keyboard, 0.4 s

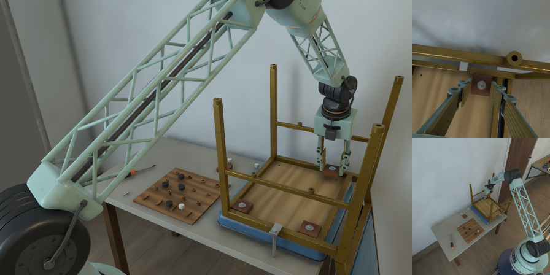R 427 666 1059, 12 97 19, 84 0 -54, 54. Base. Camera 803, -2 44 90, 100 6 0

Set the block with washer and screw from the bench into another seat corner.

> f20 w1 x8
